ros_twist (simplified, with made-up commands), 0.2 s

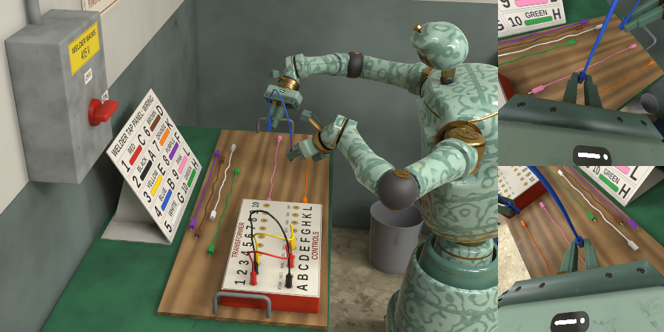R 642 -64 140, 32 66 -68, 90 -44 0, 14. L 558 130 138, 61 -49 -62, -62 -78 0, 14. Base. Camera 493 1772 993, 10 -87 -48, -99 -12 1

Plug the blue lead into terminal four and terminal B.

right_twist: {linear: {x: 0.000, y: -0.002, z: 0.000}, angular: {x: 0.00, y: 0.00, z: 0.00}}
right_gripper: {position: 0.000}
left_twist: {linear: {x: 0.000, y: -0.002, z: 0.000}, angular: {x: 0.00, y: 0.00, z: 0.00}}
left_gripper: {position: 0.000}
cmd_vel: {linear: {x: 0.001, y: 0.033}, angular: {z: 0.04}}
